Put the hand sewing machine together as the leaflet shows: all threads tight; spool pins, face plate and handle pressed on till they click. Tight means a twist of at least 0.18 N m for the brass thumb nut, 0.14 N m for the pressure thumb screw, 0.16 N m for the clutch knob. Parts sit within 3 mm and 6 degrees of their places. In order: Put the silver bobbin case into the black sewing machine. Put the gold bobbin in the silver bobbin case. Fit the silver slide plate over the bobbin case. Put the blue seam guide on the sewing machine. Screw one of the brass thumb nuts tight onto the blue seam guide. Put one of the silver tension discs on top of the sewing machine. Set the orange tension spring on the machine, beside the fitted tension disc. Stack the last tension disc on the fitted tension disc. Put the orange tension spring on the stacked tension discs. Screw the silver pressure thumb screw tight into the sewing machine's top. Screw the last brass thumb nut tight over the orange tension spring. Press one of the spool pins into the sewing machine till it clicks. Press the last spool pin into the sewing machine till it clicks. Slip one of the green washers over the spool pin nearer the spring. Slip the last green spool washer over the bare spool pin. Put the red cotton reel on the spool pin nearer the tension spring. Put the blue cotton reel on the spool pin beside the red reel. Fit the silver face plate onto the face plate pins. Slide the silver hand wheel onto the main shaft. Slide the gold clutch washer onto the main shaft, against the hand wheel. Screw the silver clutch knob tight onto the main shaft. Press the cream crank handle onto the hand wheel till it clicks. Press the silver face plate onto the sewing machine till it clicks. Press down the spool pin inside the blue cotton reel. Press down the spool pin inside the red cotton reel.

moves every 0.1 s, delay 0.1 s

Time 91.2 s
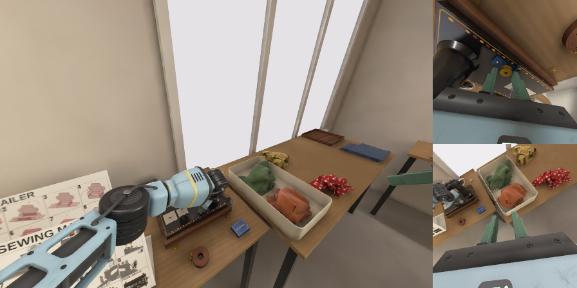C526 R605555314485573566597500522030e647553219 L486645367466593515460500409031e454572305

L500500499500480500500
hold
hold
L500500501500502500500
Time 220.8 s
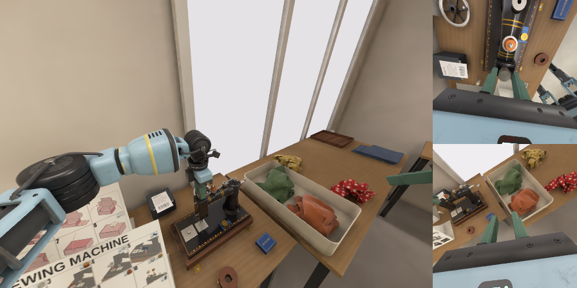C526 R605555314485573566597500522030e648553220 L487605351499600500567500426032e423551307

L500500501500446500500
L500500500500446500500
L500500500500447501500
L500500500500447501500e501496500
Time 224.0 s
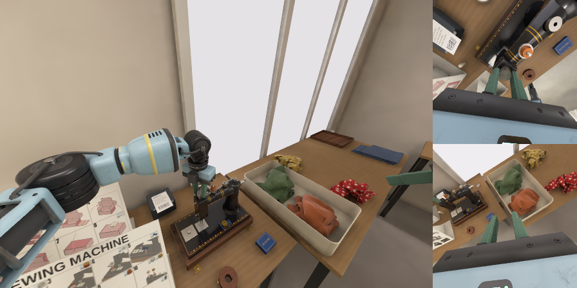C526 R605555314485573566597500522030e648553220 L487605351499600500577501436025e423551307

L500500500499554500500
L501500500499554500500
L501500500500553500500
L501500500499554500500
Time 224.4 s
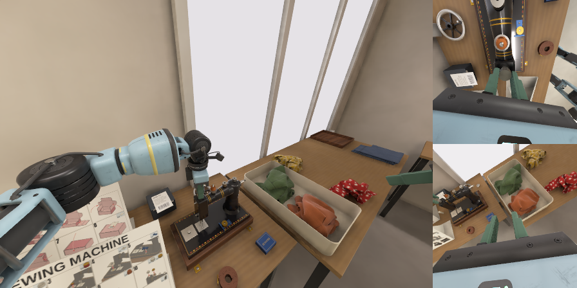C526 R605555314485573566597500522030e648553220 L487605351498600500506500400025e424551308

L501500500499554500500
L501500500499554500500
L501500500499554500500
L501500499499554500500
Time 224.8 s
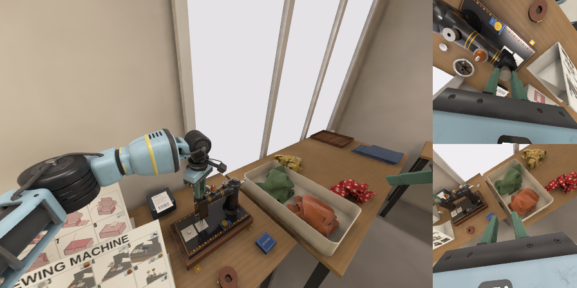C526 R605555314485573566597500522030e648553220 L487605351498600501431499428025e424551308

L501500499499554500500
L500500499499554500500
L500500499499554500500
L500500499499554500500
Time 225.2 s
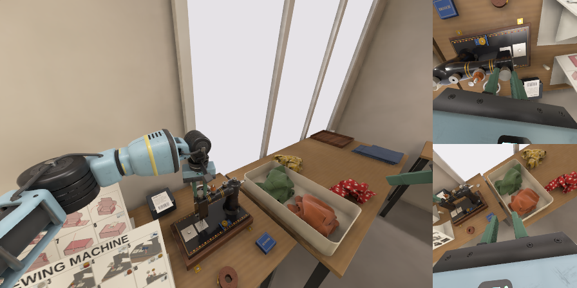C526 R605555314485573566597500522030e648553220 L487605351499600501400499491025e423552307

L500500499499554500500
L500500499499550500510
L500500499499531501507
L500500500500511500500
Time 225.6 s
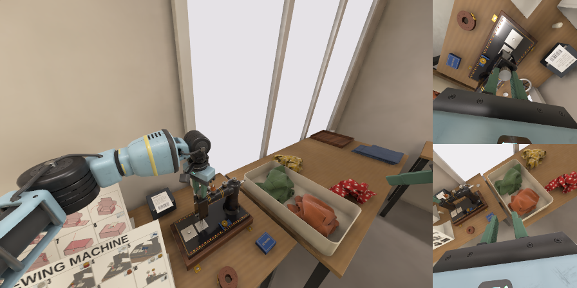C526 R605555314485573566597500522030e648553220 L487605351499600501428499569033e423552308

L500500500500502500500
L499500500500496500500
L500500500500477500500e501496500
L500500500500457500500
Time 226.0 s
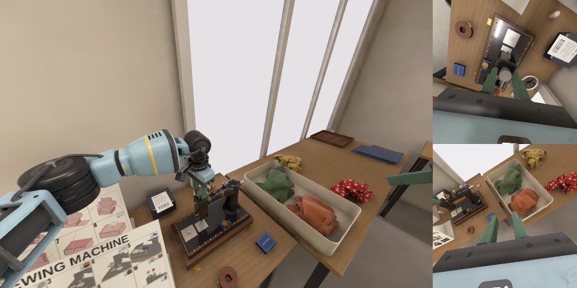C526 R605555314485573566597500522030e648553220 L487605351499600501426499568032e423552307

L500500500500447500500
L499501500500446500500
L500500501500446501500
L500499500500446501500
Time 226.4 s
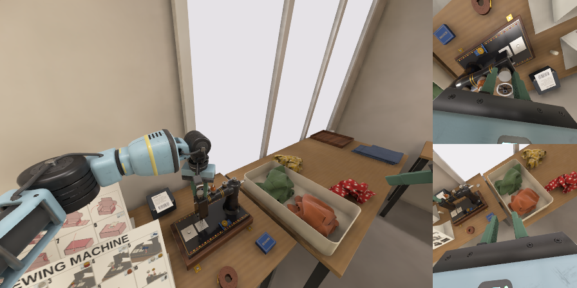C526 R605556314485573566597500522030e648553220 L487606351499600500400499496032e424551308

L500500500500446500500
L499500500501446500500
L500500500501446500500
L500500500500446500500
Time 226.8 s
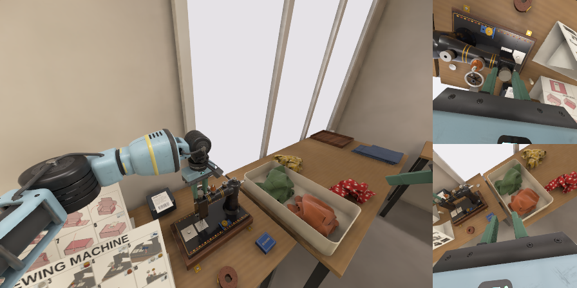C526 R605555314485573566597500522030e648553220 L487605351498600500435499424032e424551308

L500500500500446500500
L500500499500447500500
L500500499500447500500
L500500500500446501500
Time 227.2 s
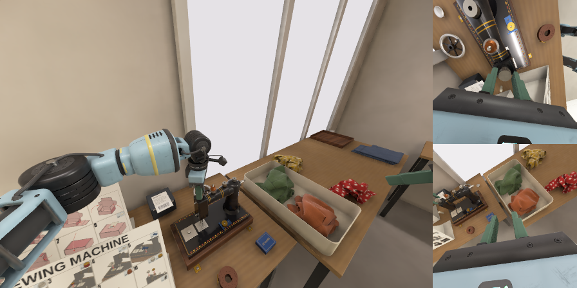C526 R605555314485573566597500522030e648553220 L487605351499600499512500401032e424552308

L500500500501446501500e501496500
L500500500501446501500
L500500500500446500500
L501501500500446500500
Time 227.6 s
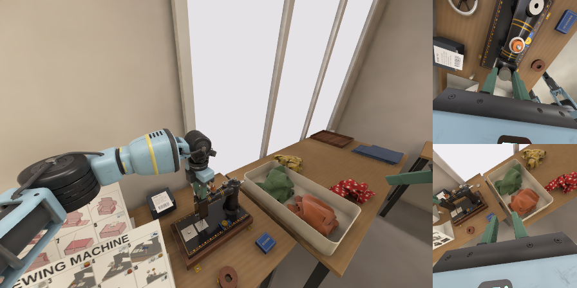C526 R605556314485573566597500522030e648553220 L487605351498600499581501441032e424551308

L500500500501446500500
L500499500501447500500
L500499500500446500500
L500500500500446500500
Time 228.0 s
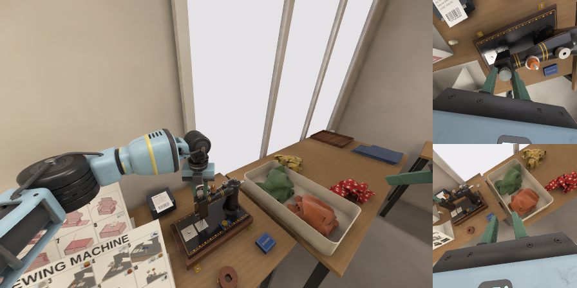C526 R605556314485573566597500522030e648553220 L487605351499600500598501519032e423551308

L500501500500447501500
L500501500500446501500
L501500500500446500500e500496500
L500499500501446500500
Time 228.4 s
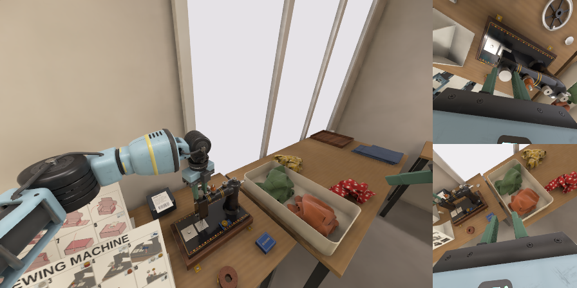C526 R605556314485573566597500522030e648553220 L487606351499600500552501585032e424550308

L500499500500446501500
L500500500500450500488
L500500500500469500500
L499500500500489500500
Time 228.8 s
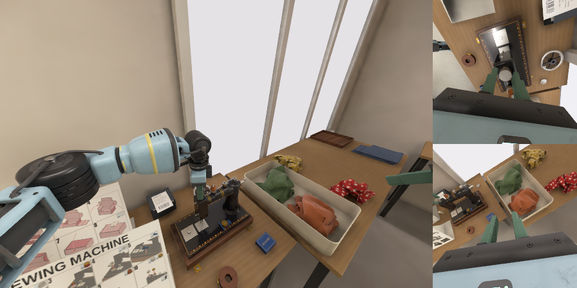C526 R605555314485573566597500522030e648553220 L487605351499600500486500599026e424550308

hold
hold
L500500500500501500494
hold
hold
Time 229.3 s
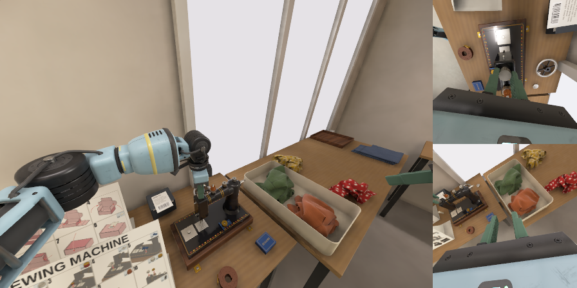C526 R605555314485573566597500522030e648553220 L487605351499600500476500597025e424550308

L500500500500523500500
L500500500500546500500
L500500500500553500500
L500500500500553500500
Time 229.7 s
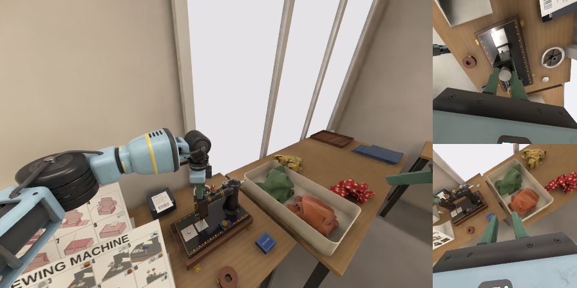C526 R605555314485573566597500522030e648553220 L487605351499600500521500598025e424550308

L500500500500554500500
L500500500500554500500
L500500500500554500500
L500500500499554500500
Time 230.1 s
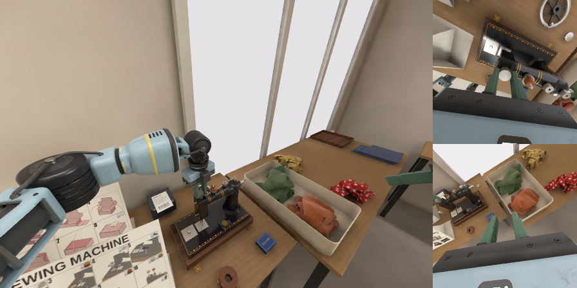C526 R605555314485573566597500522030e648553220 L487605351499600500585501552025e423551308

L500500500499554500500
L500500500500554500500
L500500500500554500500
L501500500500554500500
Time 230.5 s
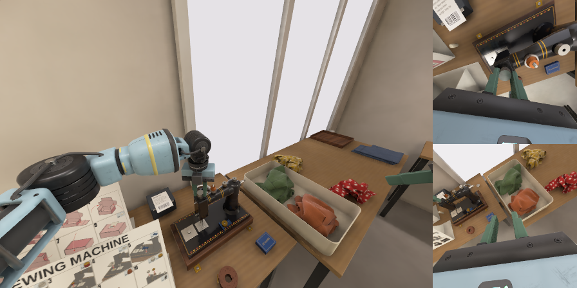C526 R605555314485573566597500522030e648553220 L487605351499600500596501473025e424551308

L501500500500554500500
L501500500500554500500
L501500500500554500500
L501500500500554500500
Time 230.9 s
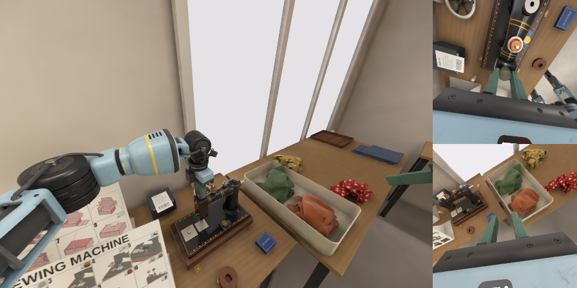C526 R605555314485573566597500522030e648553220 L487606351499600500546501411025e424551308

L501500500500554500500
L501500499499555500500
L501500499499554500500
L501500499500554500500
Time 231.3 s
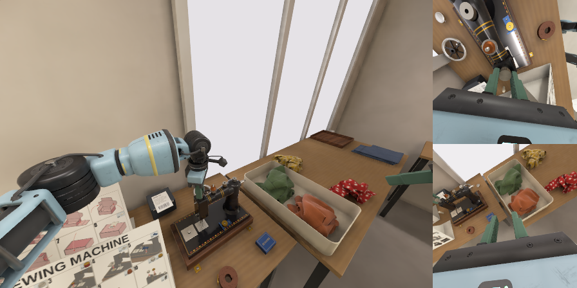C526 R605555314485573566597500522030e648553220 L487606351499600501465500406025e423552308

L501500499499554500500
L501500499499554500500e501497500
L501500499499554500500
L500500499499554500500
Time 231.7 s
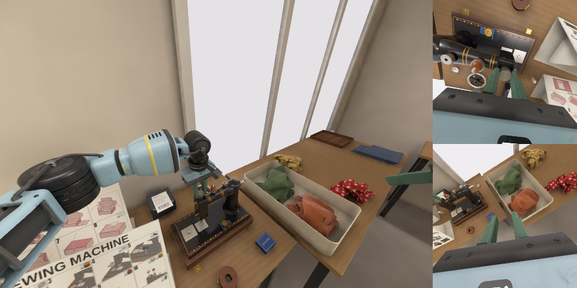C526 R605555314485573566597500522030e648553220 L487606352499600501408499461025e423551308

L500500499499554500500
L500500499500554500500
L500500499500554500500
L500500499499550501510
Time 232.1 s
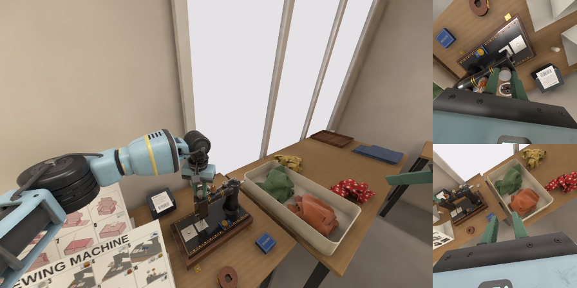C526 R605556314485573566597500522030e648553220 L487606351499600501405499532025e423552307

L500500499499531501507
L500500499500511500500
hold
L499500500500496500500
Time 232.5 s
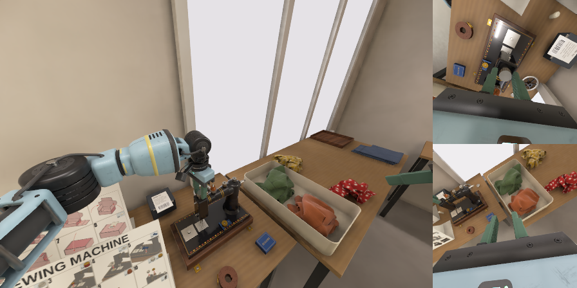C526 R605556314485573566597500522030e648553220 L487606351499600500431499572032e423552308

L500500500500477500500
L500500500500457500500
L500500500500448500500
L500500500500446500500
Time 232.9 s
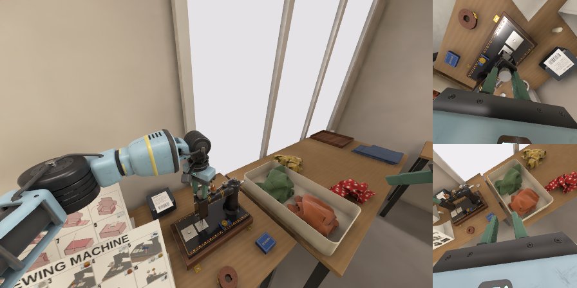C526 R605556314485573566597500522030e648553220 L487606351499600500407499536032e423552308

L500500500500446500500
L500500500500446500500
L500500500501446500500e500496500
L500500500501446500500
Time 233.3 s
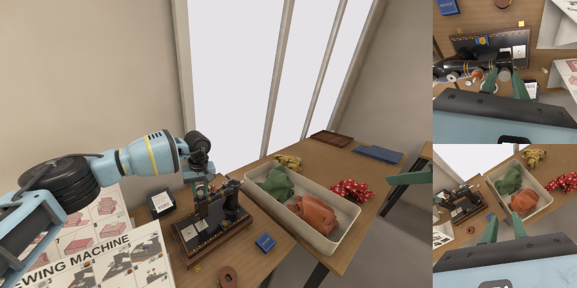C526 R605556314485573566597500522030e648553220 L487606351499600500410499455032e423551308

L500500500500446500500
L500501500500446500500
L501500500500447500500
L500499500500447500500
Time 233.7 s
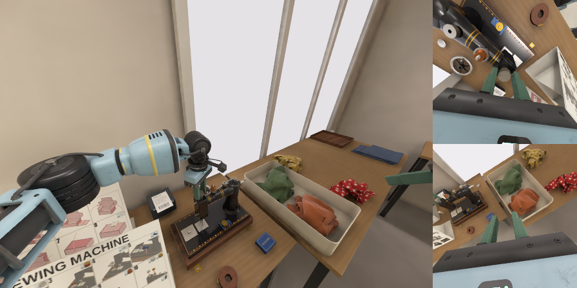C526 R605556314485573566597500522030e648553220 L487606351499600500472500404032e424551308

L500500500500446500500
L500500500501446500500
L500500500501446501500
L500500500500446500500
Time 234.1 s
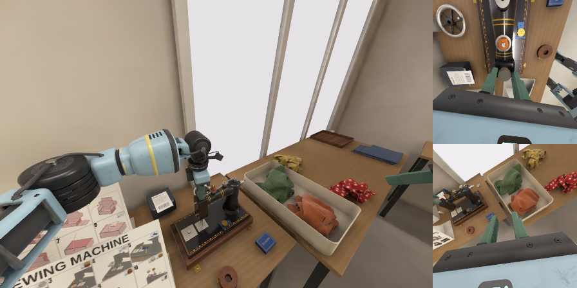C526 R605556314485573566597500522030e648553220 L487606351499600501551501414032e424551308

L500500500500446500500
L500500500500446500500
L500500500501447500500
L500500501501447500500e500496501
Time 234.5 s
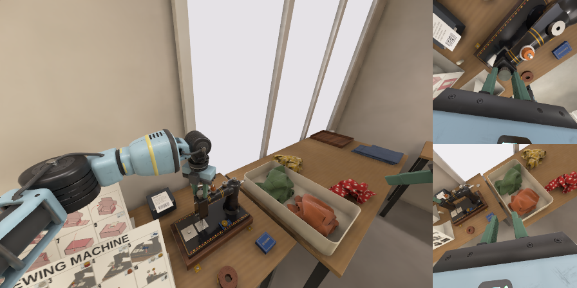C526 R605556314485573566597500522030e648553220 L487606351499600500598501479032e424551308

L500500500500446500500
L500500500500446500500
L500499500500446500500
L500500500500446500500
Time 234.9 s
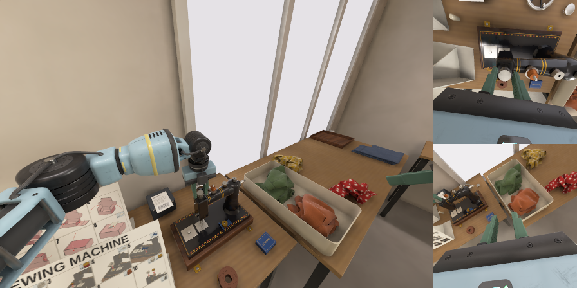C526 R605555314485573566597500522030e648553220 L487605351499600500582501557032e424550307

L500500500500446500500
L500500500500446500500
L500500500500446500500
L500500500500450500488
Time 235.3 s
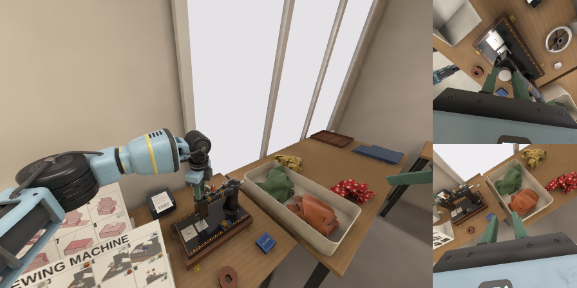C526 R605555314485573566597500522030e648553220 L487605351499600500514500599032e424550308

L500500500500469500500
hold
hold
L500500499500500500494
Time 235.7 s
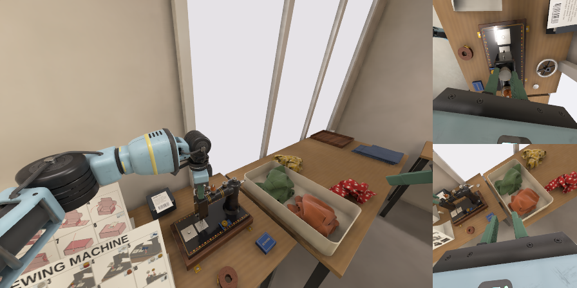C526 R605555314485573566597500522030e648553220 L487605351499600500476500597025e424550307

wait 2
L499500499500523500500
L499500499500546500500
L499500499500554501500
L499500499500554500500
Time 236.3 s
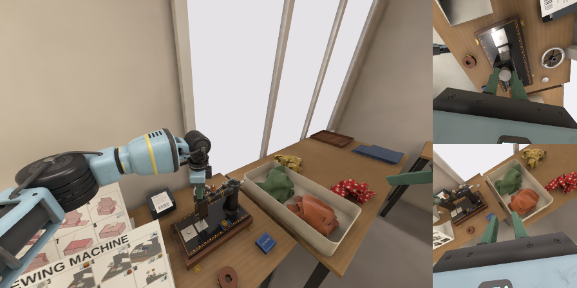C526 R605555314485573566597500522030e647553220 L487605351499600500519500598025e423550307

L499500500500555500500
L499500500500554501500
L499500500500554500500
L499500500500554500500
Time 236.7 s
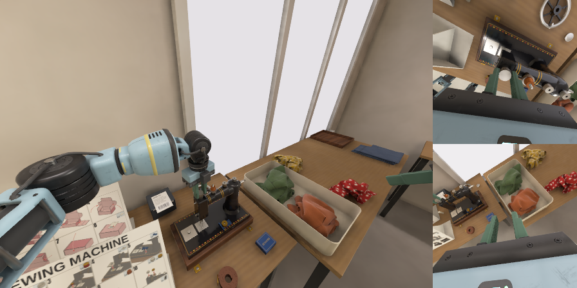C526 R605555314485573566597500522030e647553220 L487606351499600500585501552025e423551308

L499500500500555501500
L499500500500554500500
L499500500500553500500e500497500
L499500501500554501500
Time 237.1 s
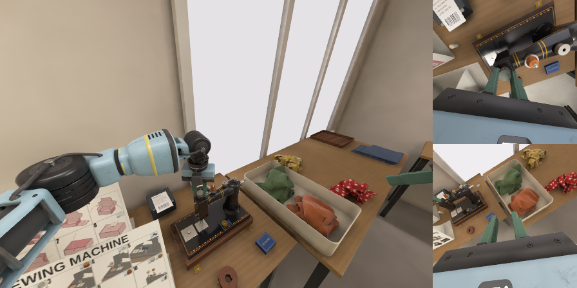C526 R605555314485573566597500522030e648553220 L487606351499600501596501473025e423551307

L500500501500554501500
L500500501500553500500
L500500501500554500500
L500500501500555501500
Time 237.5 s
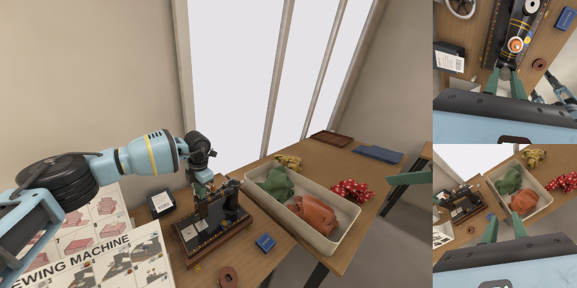C526 R605555314485573566597500522030e648553220 L487606351499600501555501417025e423551308

L500500500500555500500
L500500500500555500500
L500500500500555500500
L500500500500555500500
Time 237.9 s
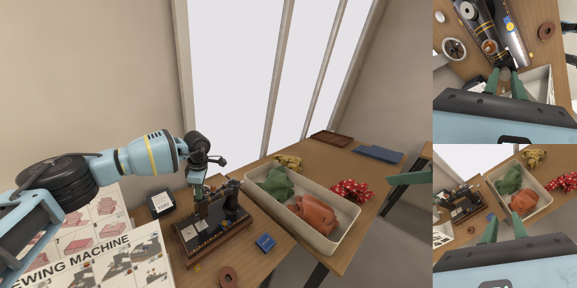C526 R605555314485573566597500522030e648553220 L487606351499600501467500406026e423551307

L501500500499555500500
L501500500499555501500
L501500500500555500500
L500500500500555500500
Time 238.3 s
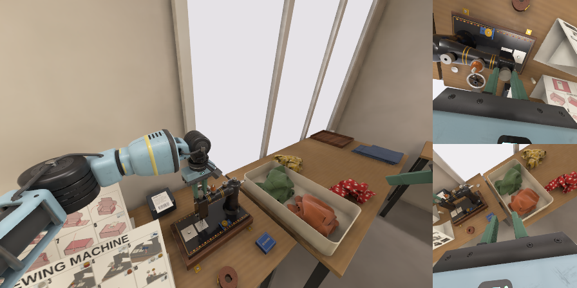C526 R605555314485573566597500522030e648553220 L487606351499600500408499461025e424552308

L500500500500555500500
L500500499500555500500
L500500499500555500500
L500500500500552500500
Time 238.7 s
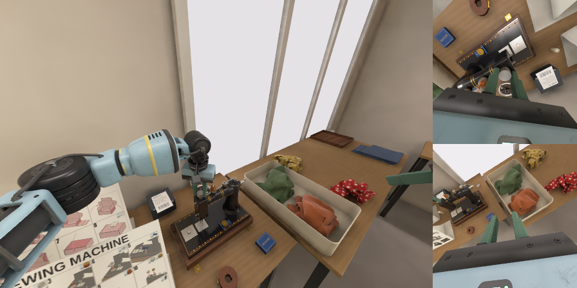C526 R605555314485573566597500522030e648553220 L487606351499600500408499540025e423552308

L500500500499533500500
hold
hold
hold
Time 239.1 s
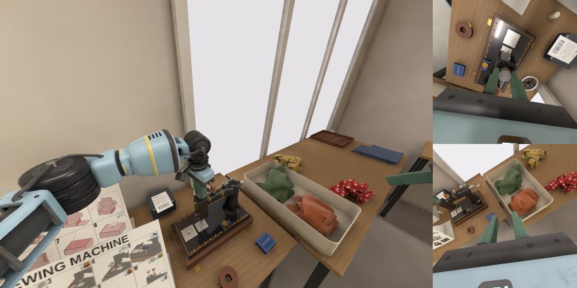C526 R605555314485573566597500522030e648553220 L487606351499600500430500572025e423552308

L500500500500501500510
L500500500500501500507
hold
hold
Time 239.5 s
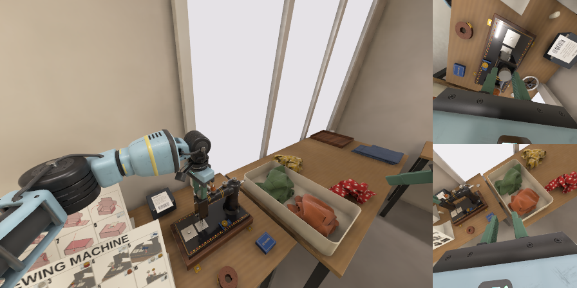C526 R605555314485573566597500522030e648553220 L487606351499600500431500572032e424552308

L500495500500499500500
L499485499500497500500
L490479497501490500500
L476479493501480500500e475486494
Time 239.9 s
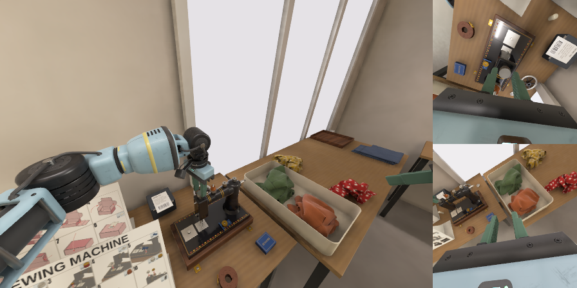C526 R605555314485573566597500522030e647553220 L485600351499600500426499567032e421549307

L461483488500472500507
L450486484499465500500
L444489482499461500500
L442492481500460500500
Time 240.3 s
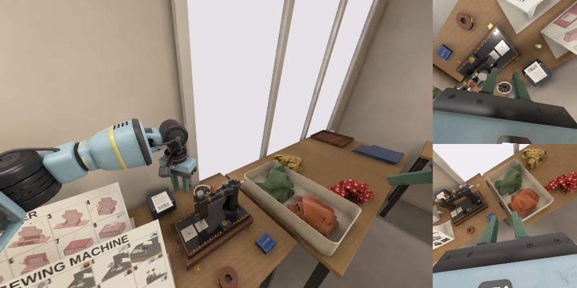C526 R605555314485573566597500522030e648553220 L468594345499600500405499530032e408546303

L442494480500460500500
L443495480499461500500
L442496481499461500500e458498464
L442497481500460500500e461498461
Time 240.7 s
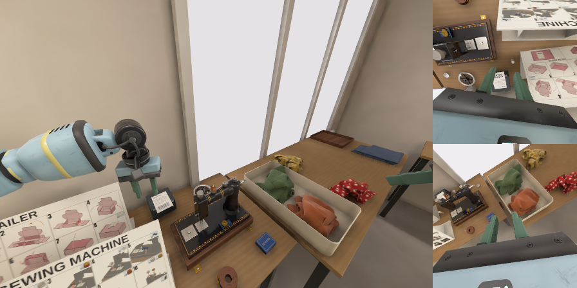C526 R605555314485573566597500522030e648553220 L439591336499600500407499463039e381545286

L443498480500461500500e464500459
L443500479499461500500
L442500479499461500500
L443501478500461501500
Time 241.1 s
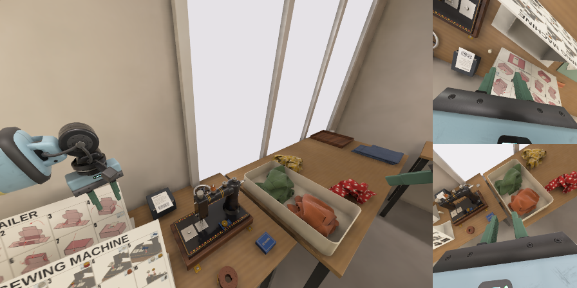C526 R605555314485573566597500522030e648553220 L417591328500600500439500421039e369546272

L443503477499461501500
L444504476499461500500
L445505476500462500500
L445506474500462501500
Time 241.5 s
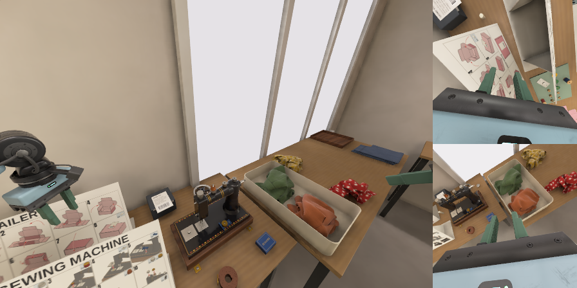C526 R605555314485573566597500522030e648553220 L388593317500600500502500400039e357550247

L446507473500462501500
L447509471500462500500
L447511469500461500500
L449513468499461501500e498507463
